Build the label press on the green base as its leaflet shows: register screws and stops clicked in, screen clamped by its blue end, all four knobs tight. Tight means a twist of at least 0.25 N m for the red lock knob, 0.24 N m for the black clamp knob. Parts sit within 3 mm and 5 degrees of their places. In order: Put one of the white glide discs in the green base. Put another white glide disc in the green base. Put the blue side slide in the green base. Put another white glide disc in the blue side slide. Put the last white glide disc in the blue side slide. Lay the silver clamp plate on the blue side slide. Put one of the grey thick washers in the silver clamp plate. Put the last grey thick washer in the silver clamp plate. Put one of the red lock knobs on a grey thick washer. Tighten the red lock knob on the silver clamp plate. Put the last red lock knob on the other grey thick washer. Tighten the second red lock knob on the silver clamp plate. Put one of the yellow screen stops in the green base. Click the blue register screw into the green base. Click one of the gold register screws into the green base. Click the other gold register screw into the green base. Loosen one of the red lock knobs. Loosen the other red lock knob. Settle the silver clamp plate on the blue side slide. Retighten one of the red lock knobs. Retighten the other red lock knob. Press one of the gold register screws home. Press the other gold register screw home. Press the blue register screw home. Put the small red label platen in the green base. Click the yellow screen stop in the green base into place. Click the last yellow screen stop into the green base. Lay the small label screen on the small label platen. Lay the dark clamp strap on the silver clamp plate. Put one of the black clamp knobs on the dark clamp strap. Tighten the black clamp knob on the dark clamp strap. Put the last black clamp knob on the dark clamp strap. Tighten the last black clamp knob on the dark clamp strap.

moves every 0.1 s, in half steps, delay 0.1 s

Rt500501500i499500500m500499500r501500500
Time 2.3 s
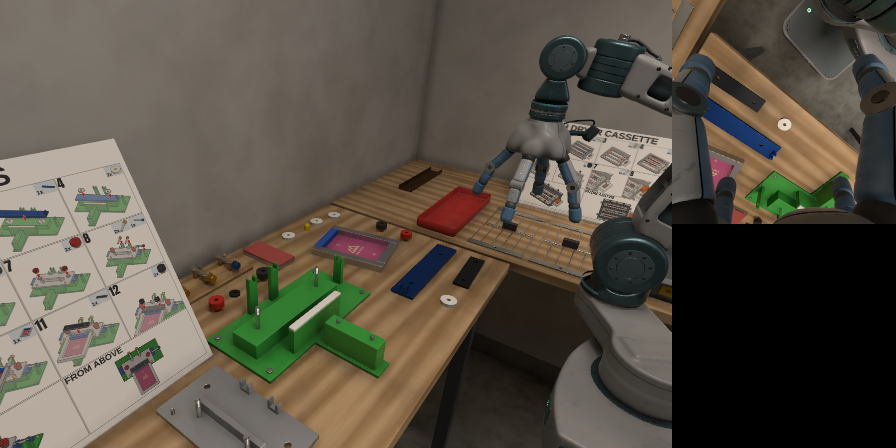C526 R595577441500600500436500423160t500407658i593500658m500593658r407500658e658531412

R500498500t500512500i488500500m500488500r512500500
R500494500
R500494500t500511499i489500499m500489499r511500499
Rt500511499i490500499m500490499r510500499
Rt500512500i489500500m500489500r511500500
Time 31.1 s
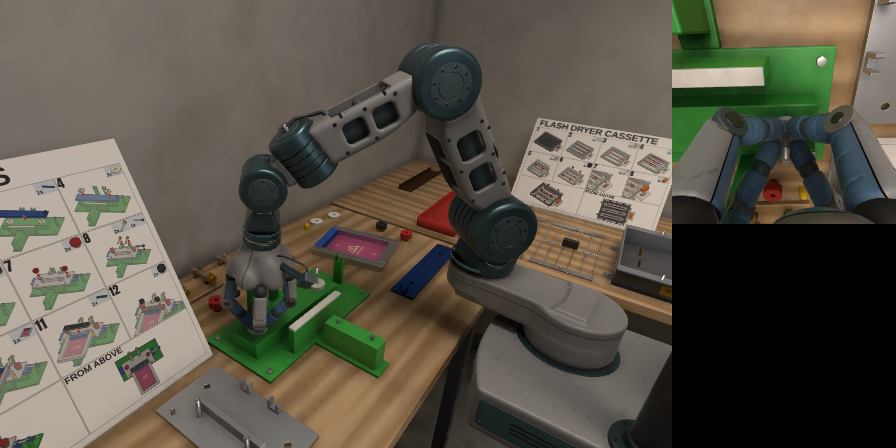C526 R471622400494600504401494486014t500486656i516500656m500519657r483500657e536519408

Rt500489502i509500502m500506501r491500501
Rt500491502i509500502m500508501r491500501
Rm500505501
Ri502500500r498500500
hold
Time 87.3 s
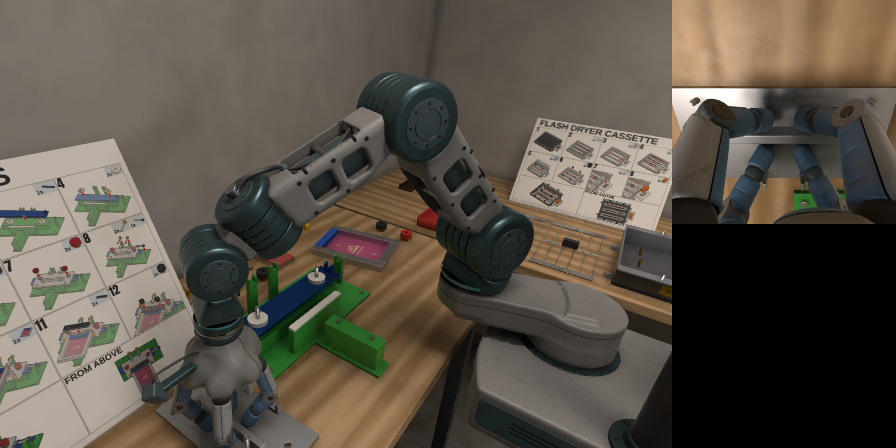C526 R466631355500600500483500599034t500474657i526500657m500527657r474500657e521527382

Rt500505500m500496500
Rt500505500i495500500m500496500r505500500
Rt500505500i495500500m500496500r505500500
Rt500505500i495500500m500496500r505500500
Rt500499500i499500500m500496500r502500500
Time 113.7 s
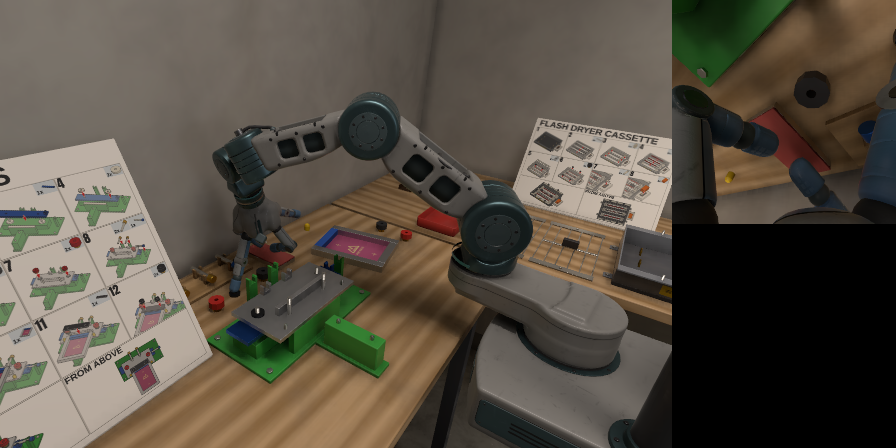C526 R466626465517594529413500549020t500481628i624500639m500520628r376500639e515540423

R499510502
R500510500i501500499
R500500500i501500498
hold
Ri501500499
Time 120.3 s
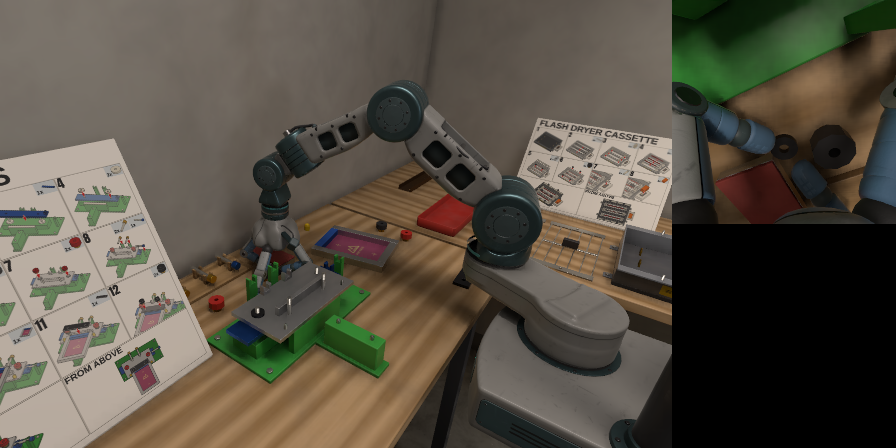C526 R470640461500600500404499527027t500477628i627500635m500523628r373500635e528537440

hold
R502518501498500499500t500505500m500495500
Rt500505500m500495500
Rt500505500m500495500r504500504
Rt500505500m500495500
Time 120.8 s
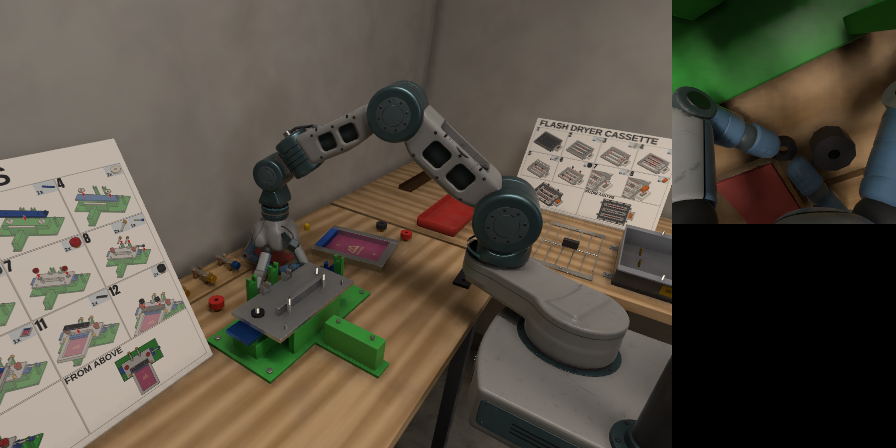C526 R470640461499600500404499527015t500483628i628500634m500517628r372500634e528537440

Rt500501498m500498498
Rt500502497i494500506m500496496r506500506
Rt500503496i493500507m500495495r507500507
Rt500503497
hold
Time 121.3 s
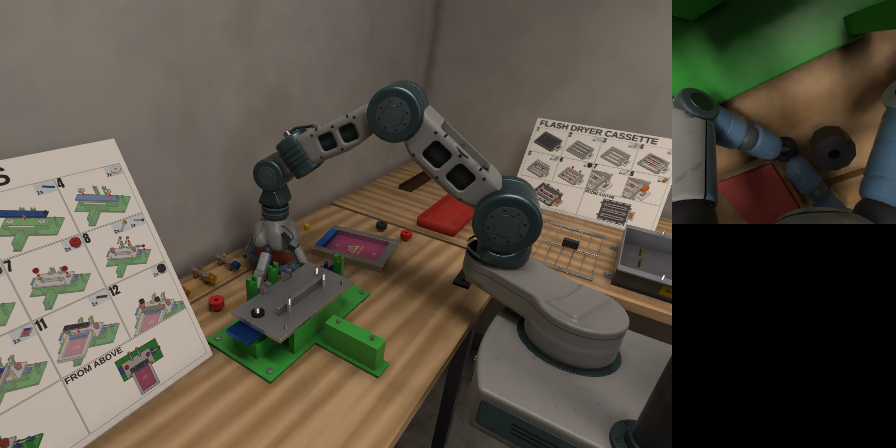C526 R470640461499600500404499527013t500484628i628500634m500516628r372500634e528537440

hold
R500486500
R500452500
R500416500500496500500i493500507r507500507
R501392498500488500500i492500506r508500506
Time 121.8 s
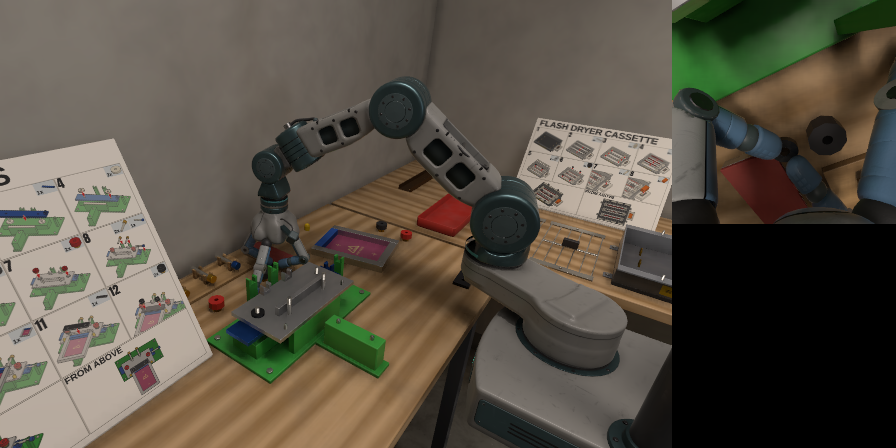C526 R470633461500600500404500526013t500484628i622500640m500516628r378500640e529535440

R506384494500464500500i492500506r508500506
R513388487500438500500i493500505r507500505
R536412463499424497500i493500505r507500505
R556442439499420497500i493500505r507500505
R572466422500418500500i493500505r507500505
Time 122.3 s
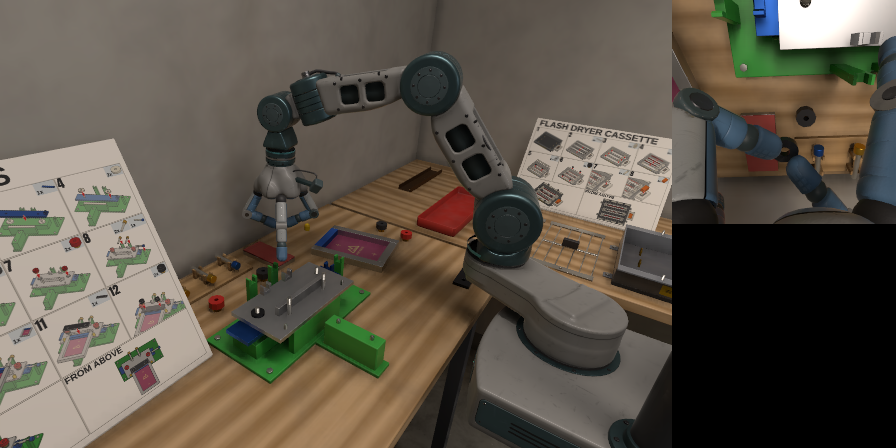C526 R475607455500600500402500480013t500484628i610500649m500516628r389500649e540524435

R578482417500422500500i493500504r507500504
R575506420499442497500i497500502r504500502
R563528431499464497500
R539544458499482497500i499500501r503500501
R518548483i499500500r504500502
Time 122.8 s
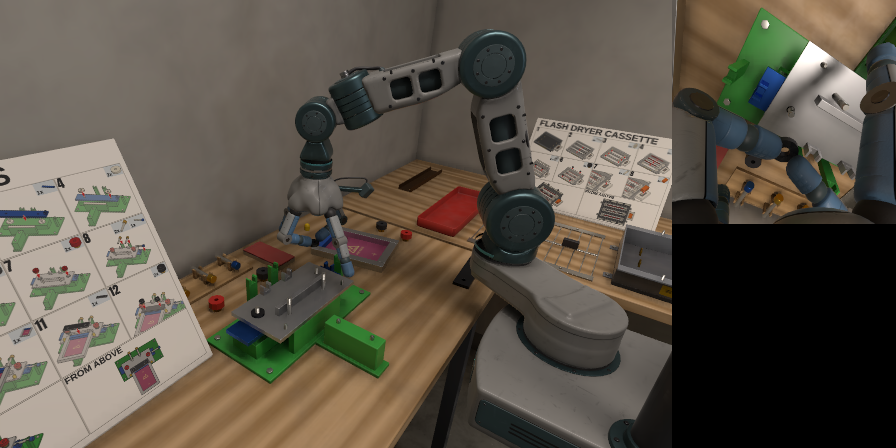C526 R493607436499600501426500433013t500484627i605500653m500516628r397500653e559514428

R504534498i502500499r504500502
R500512500i505500497r504500502
hold
hold
R500508500498500503500
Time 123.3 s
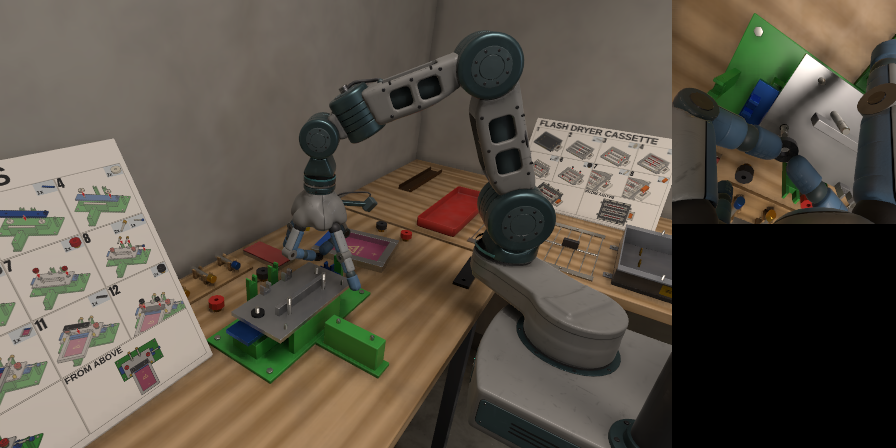C526 R495613435500600500427500432013t500484627i608500651m500516628r402500656e558515428

R500516500496500507500
R500518500
R500516500498500503500
R500512500
R500508500
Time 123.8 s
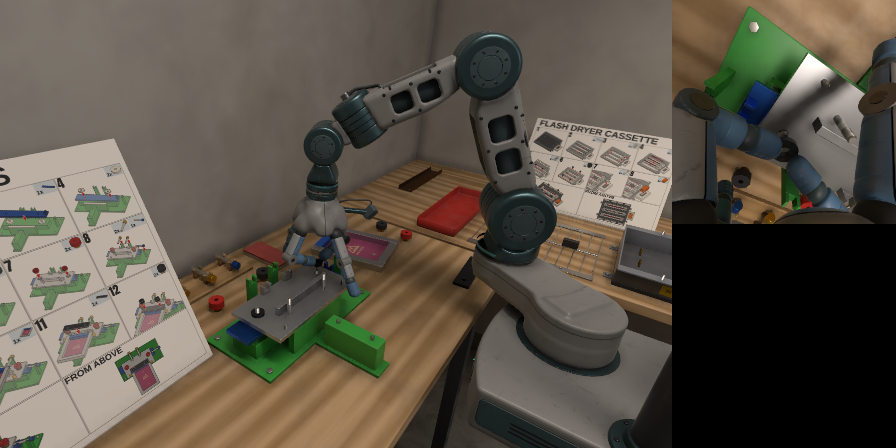C526 R494617435497600498426496432013t500484627i609500651m500516628r402500656e558515429

hold
hold
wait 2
R500502500
R500504500
R500506500
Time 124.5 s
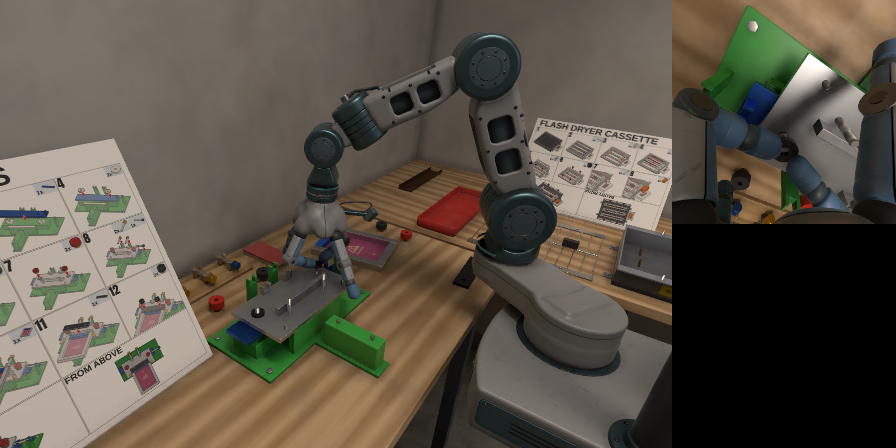C526 R494618435496600498427496432013t500484627i609500651m500516628r402500656e558515429

R500508500
R500508500
R502508501
R502506501
hold
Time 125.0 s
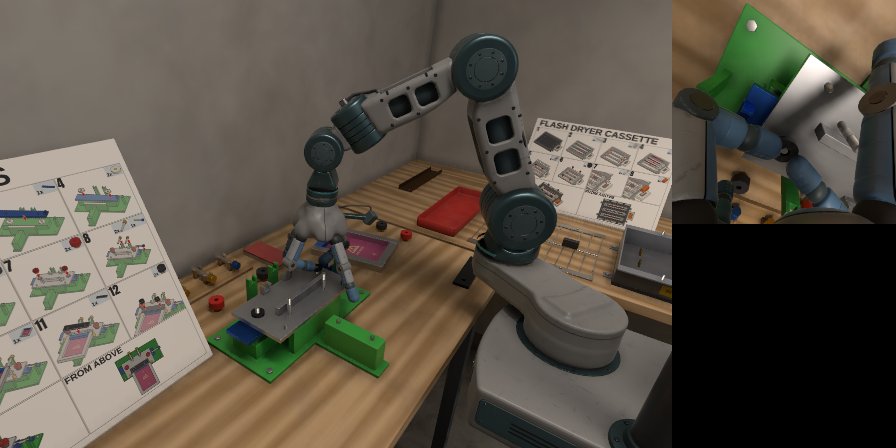C526 R494620435496600498427496432013t500484627i609500651m500516628r402500656e557516429

hold
hold
R500508500
R500514500
hold
R500502500
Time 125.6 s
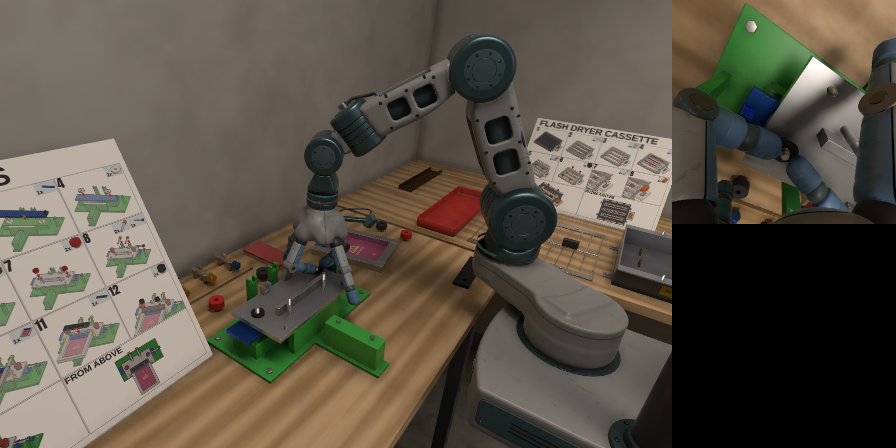C526 R494622435497600498427496432013t500484627i609500651m500516628r402500656e556516429

hold
hold
Rt500502499m500496497
Rt500501500m500499499
Rt500499500m500501500
Rt500497500m500504500
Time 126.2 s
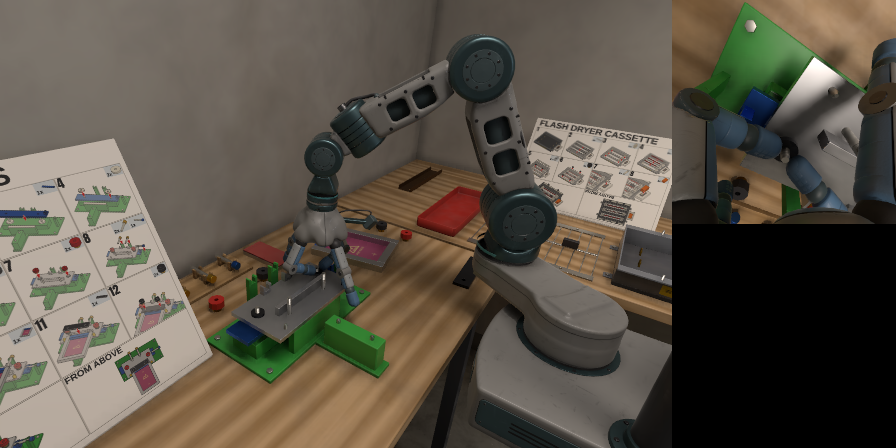C526 R494622435496600498427496432013t500484628i609500651m500516628r402500656e556516429

Rt500494500m500506500
Rt500494500i507500495m500506500r487500493
Ri511500492r485500491
Rm500502499r482500488
Ri509500492r486500490
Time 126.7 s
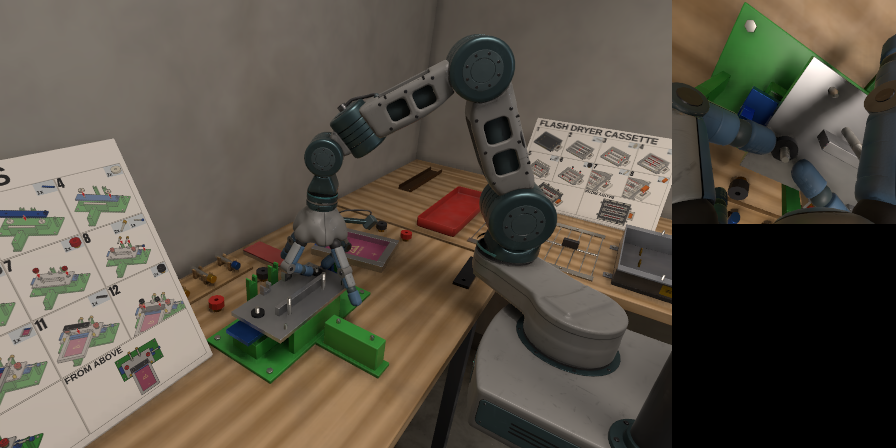C526 R494622435496600498427496432027t500477628i616500645m500523628r391500649e556516429

Rr490500492
Ri505500496r493500494
hold
R500498500r497500498
hold
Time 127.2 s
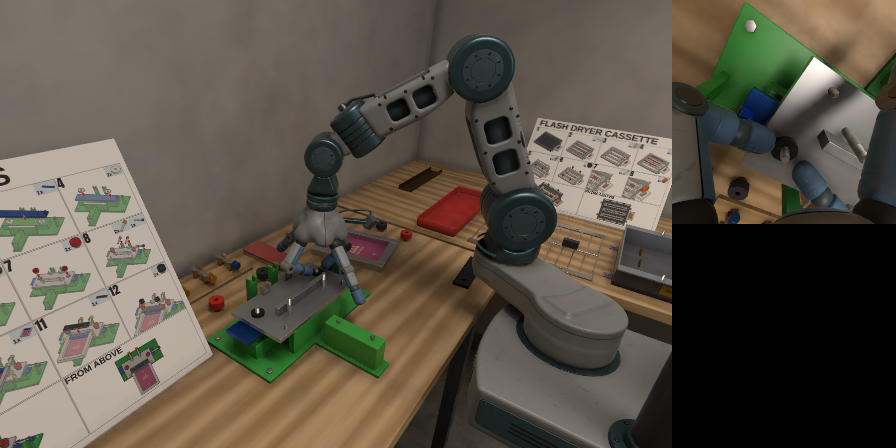C526 R494622435496600498427496432027t500477628i623500639m500523627r377500639e556516429

R502496501
R508482510
R516462520501500498500
R525438531502500497500e542490508
R530426538503500495500e547490509
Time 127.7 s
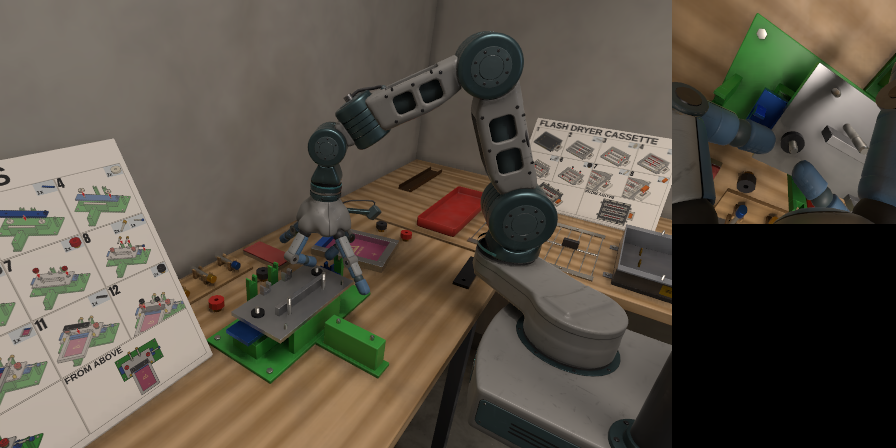C526 R497616438497600498427497432027t500477628i624500639m500523627r376500638e559515430

R529434536
R521450526500500496500
R510472514
hold
hold
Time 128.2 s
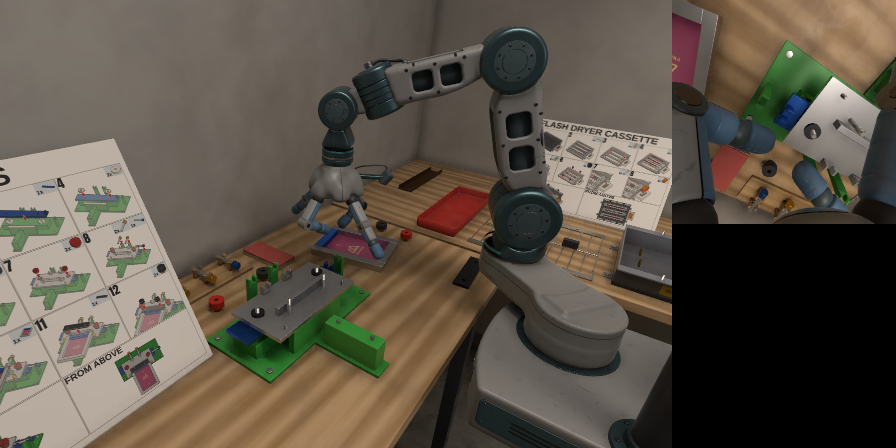C526 R502603445500600500427499432027t500477628i624500639m500523627r376500638e569513431

hold
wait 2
Rt500498504i499500501m500502504r501500501
Rt500485519i492500507m500515520r508500507
Rt500463529i481500514m500541531r519500514
Rt500442524i474500516m500557525r526500516
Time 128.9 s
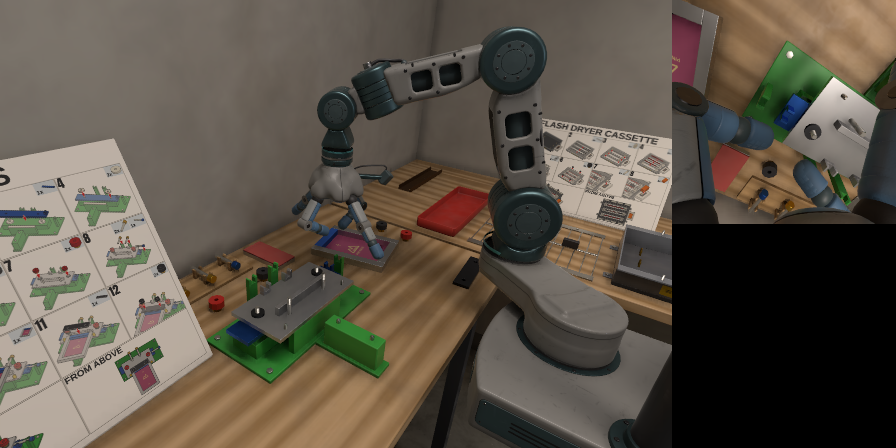C526 R502603445500600500426500432036t500472636i622500640m500527634r378500640e568513431

Rt500450510i478500512m500550511r523500512
Rr514500507
Rt500487498i494500503m500517498
hold
Rt500497499
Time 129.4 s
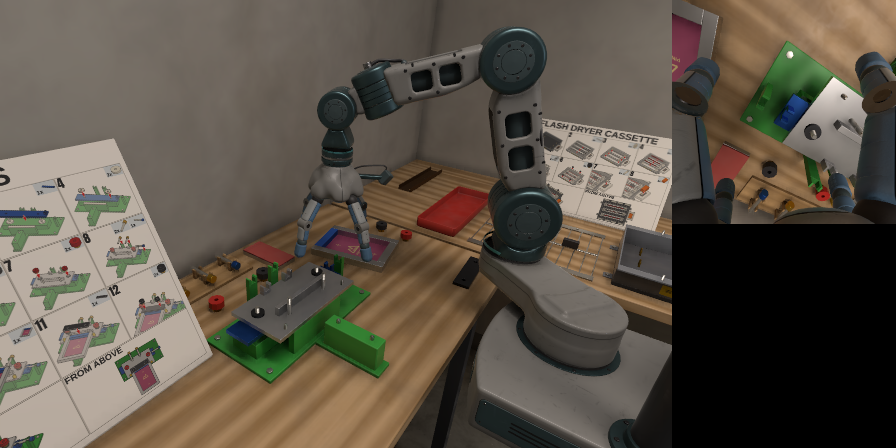C526 R502603445500600500426500432160t500409658i595500657m500589659r406500657e568513431

R506502509t500512499i487500500m500489499r512500500
R518508524r512500500
R537514543500502500500t500510499i490500499m500490499r510500499
R552518562500504500500t500511499i490500499m500490499r510500499
R563522576500510500500t500512500i489500500m500488500r511500500
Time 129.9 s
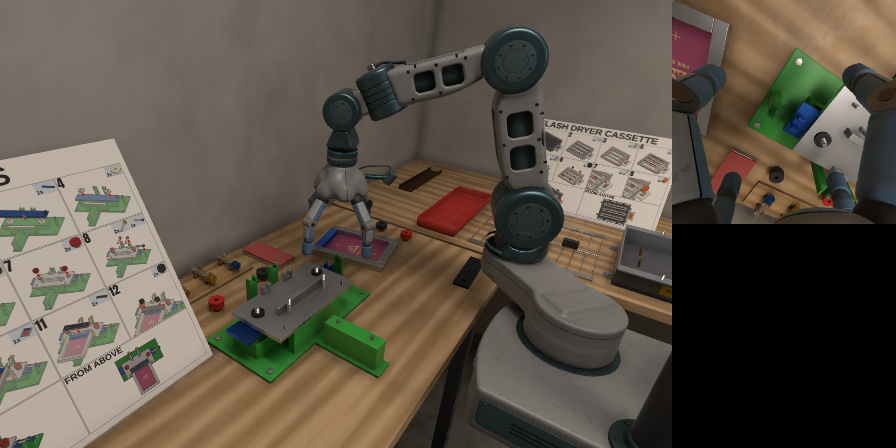C526 R506605450500600500426500433144t500419657i582500658m500582658r418500658e571513432

R571526586500518500500t500513500i488500500m500488500r512500500
R575526591500524500500t500513500i488500500m500488500r512500500
R575526591502528501500t500513500i488500500m500488500r511500500
R575528591502530501500t500513500i488500500m500488500r512500500
R575526591501532498500t500512500i488500500m500488500r512500500
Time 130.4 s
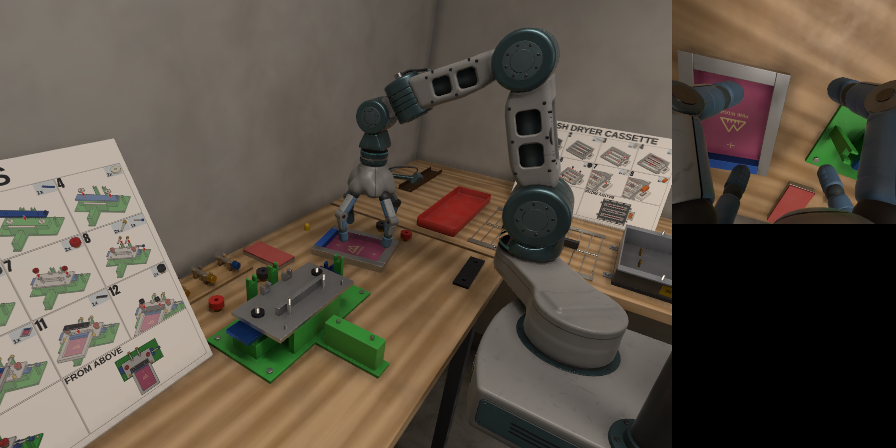C526 R524611473500600499416499446106t500439657i565500658m500564657r435500658e579513439

R575526591501530498500t500512500i488500500m500488500r512500500
R575526591500528500500t500512500i488500500m500488500r512500500
R572526587502524501500t500512500i488500500m500488500r512500500
R567524581502518501500t500512500i488500500m500488500r512500500
R556520567501512498500t500505500i487500500m500488500r513500500
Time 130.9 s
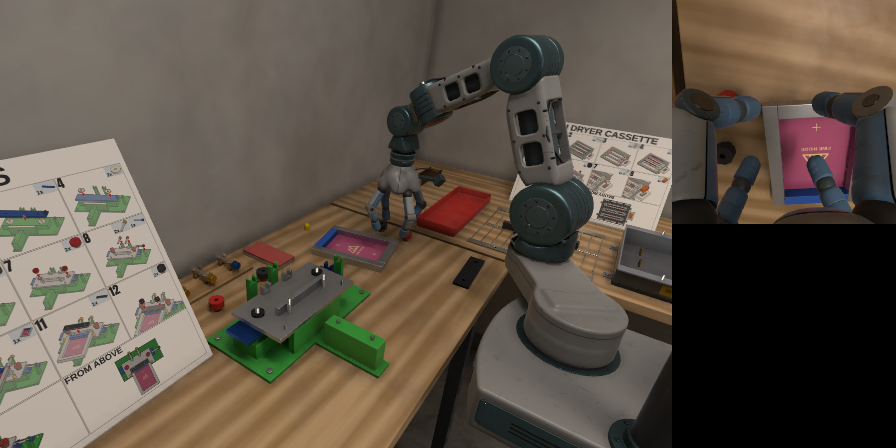C526 R544618497500600499405499470069t500459657i547500658m500547658r452500658e584516450

R543516552t500504500i494500500m500495500r507500500
R527510532i494500500m500495500r506500500
R510504514t500503500i496500499m500497499r503500499
Rt500505498i491500497m500491497r508500497
R498500499502500501500t500499500i499500500m500498500r502500500
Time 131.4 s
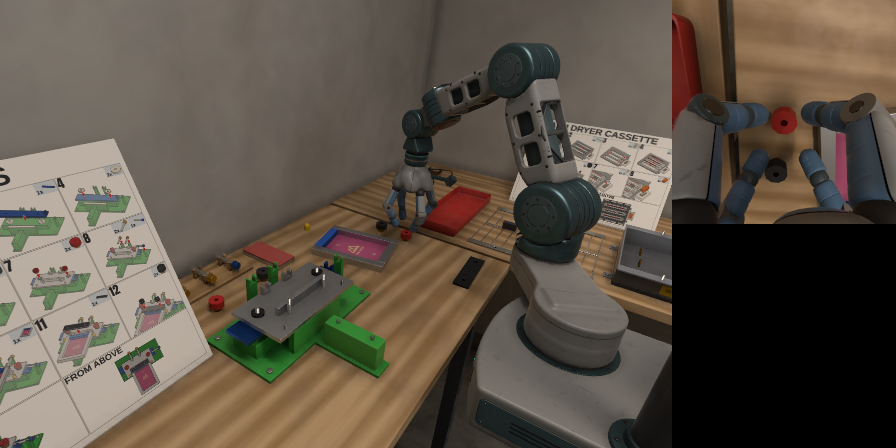C526 R554622509500600499403500475050t500467657i535500658m500536657r464500658e586519458

Rt500498501
hold
R500506500
R500520500
R500530500e499514513
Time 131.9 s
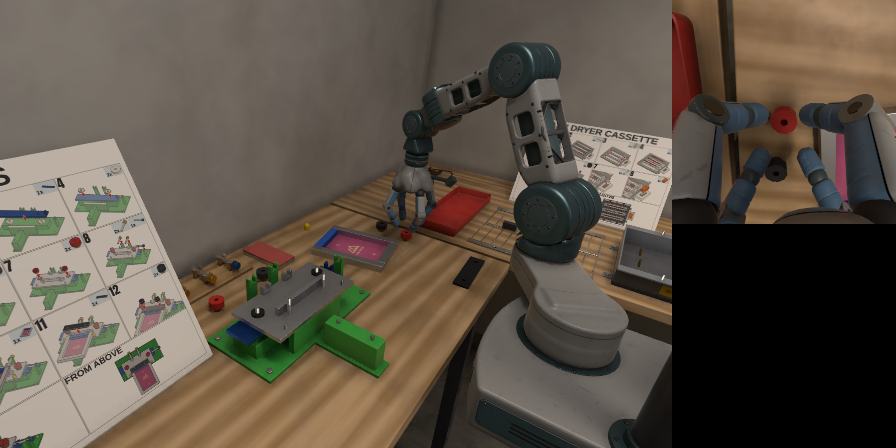C526 R554623509500600500403500475048t500466658i533500657m500533657r466500658e586519457

R500530500
R500524500
R500518500
R500514500
hold
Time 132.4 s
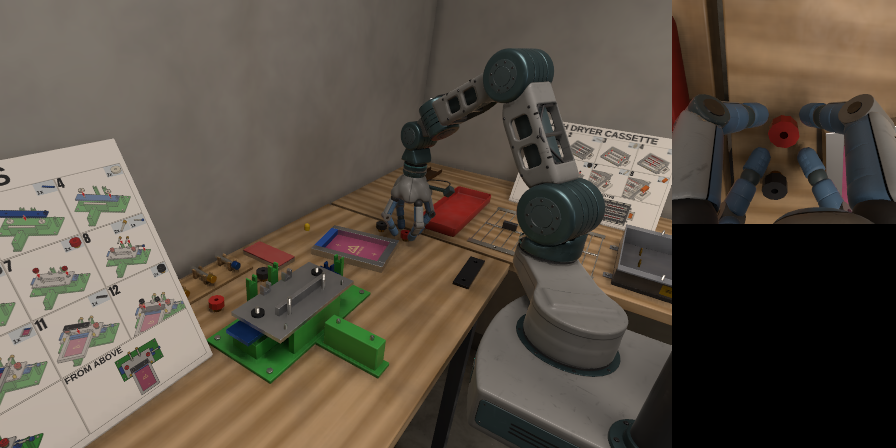C526 R553630509500600500403500475048t500466658i533500657m500533657r466500658e585522460

R500504500
R500502500
Rt500506500i495500500m500495500r505500500
hold
Rt500506500i495500500m500495500r505500500
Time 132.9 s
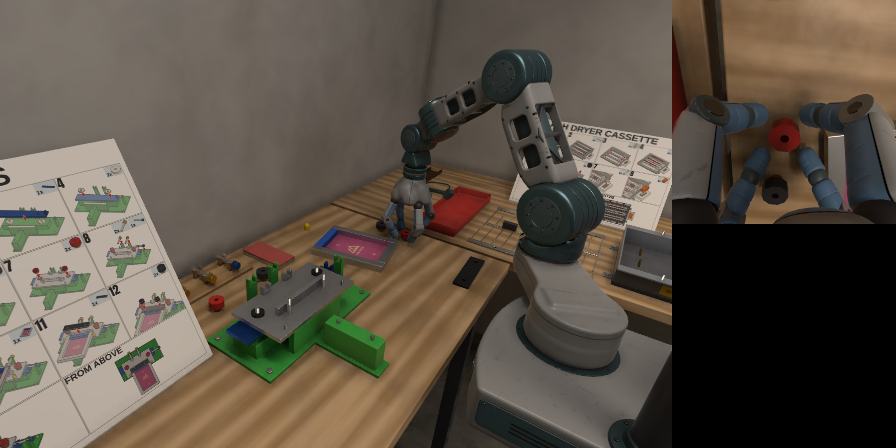C526 R554631509500600500403500475046t500468658i533500658m500533657r467500658e585522461

Rt500506500i495500500m500495500r505500500
Rt500506500i495500500m500495500r505500500
Rt500506500i495500500m500495500r505500500
Rt500506500i495500500m500495500r505500500
Rt500501499i495500500m500500499r505500500
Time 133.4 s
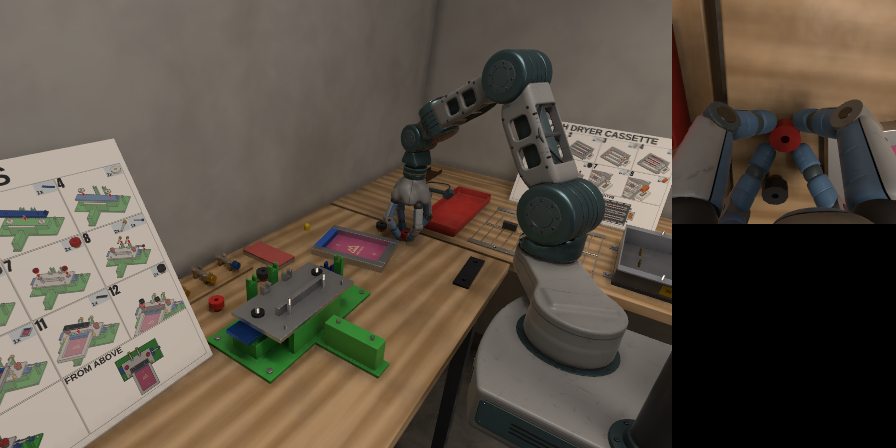C526 R554631509500600500403500475029t500477658i525500658m500525658r475500658e585522461

Rt500503498i498500499m500497499r502500499
Rt500508496i492500496m500490496r508500496
Rt500512495i485500493m500483493r515500493
Rt500514494i481500491m500480491r518500491
hold
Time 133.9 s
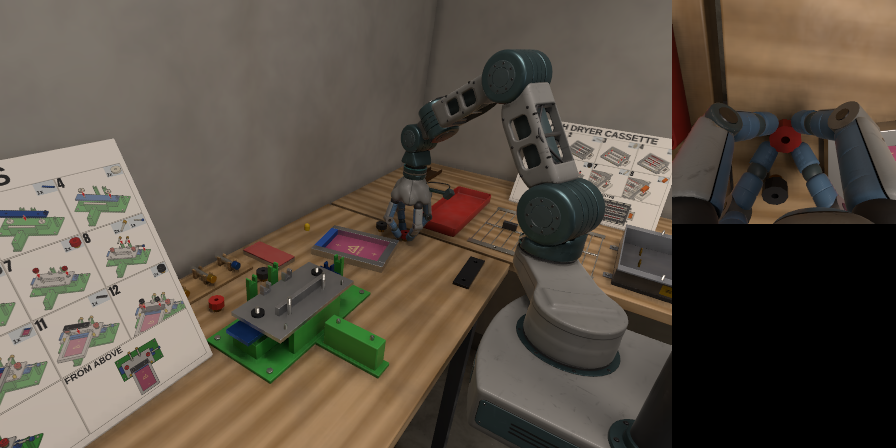C526 R554631509500600500403500475026t500479657i523500657m500524657r478500657e585522461

hold
R492484490
R482468476
R463462454500496500500
R444462435500488500500
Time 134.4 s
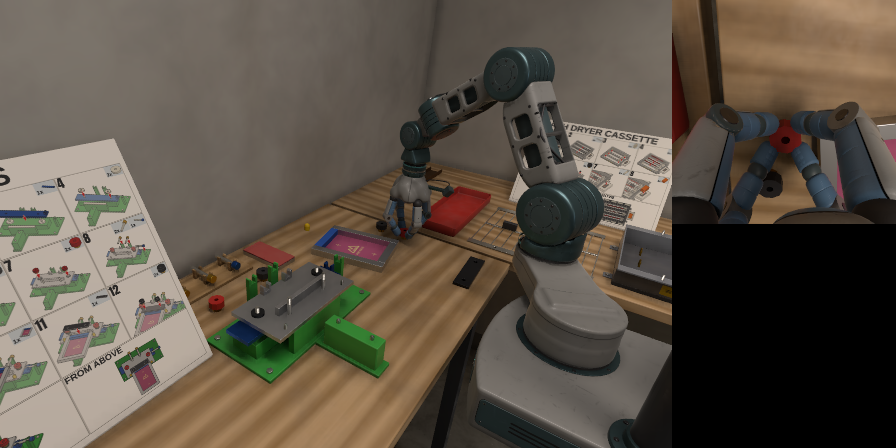C526 R552628507500600500403500475025t500480657i522500657m500523657r478500657e585520458

R432464418498476499500
R427466410498462499500
R425468409500452500500
R424468408500446500500
R424470408498442499500
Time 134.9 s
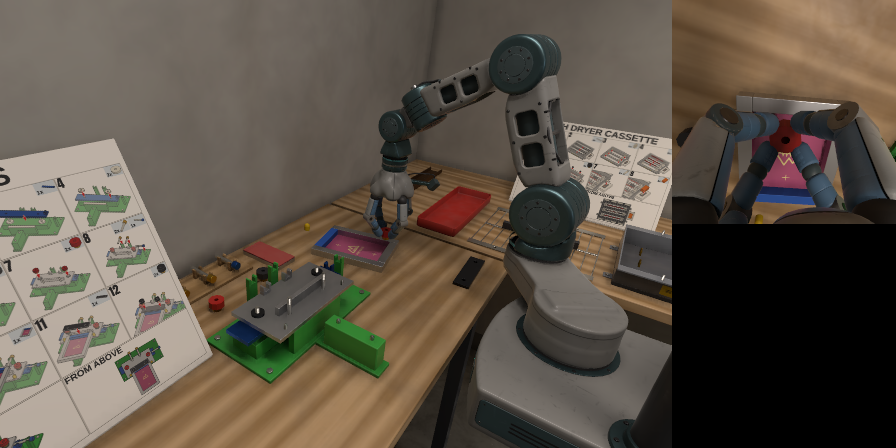C526 R535618486500600500413500451025t500480657i522500657m500523657r478500657e581515445

R424472408498440499500
R424472408500440500500
R422470407500440500500
R422470407497446501500
R424472408497452501500
